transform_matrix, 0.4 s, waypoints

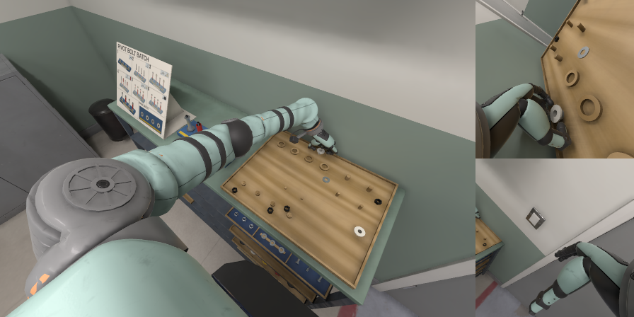R 405 -352 507, 0 0 -100, 100 0 0, 81, tips 13 -10 103, 18 89 104, 3 90 105. L 650 146 12, 20 5 -98, -24 97 0, 23, tips 14 -15 91, 14 -64 91, 5 -36 62. Base. Head 40 47. Camera 99 50 583, 45 44 -77, 64 -76 -6
right matrix: 0.001 1.000 -0.003 0.405 1.000 -0.001 0.002 -0.352 0.002 -0.003 -1.000 0.507; gripper: 0.081; thumb: 0.013 -0.010 0.103; index: 0.018 0.089 0.104; middle: 0.003 0.090 0.105
left matrix: -0.950 -0.239 0.202 0.650 -0.233 0.971 0.051 0.146 -0.208 0.001 -0.978 0.012; gripper: 0.023; thumb: 0.014 -0.015 0.091; index: 0.014 -0.064 0.091; middle: 0.005 -0.036 0.062
base: 0.000 0.000 0.000
head: 0.701 0.819

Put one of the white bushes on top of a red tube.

right matrix: 0.001 1.000 -0.003 0.405 1.000 -0.001 0.003 -0.352 0.003 -0.003 -1.000 0.507
left matrix: -0.950 -0.239 0.202 0.649 -0.233 0.971 0.051 0.145 -0.208 0.001 -0.978 0.012; gripper: 0.016; thumb: 0.014 -0.020 0.091; index: 0.014 -0.059 0.091; middle: 0.006 -0.036 0.061
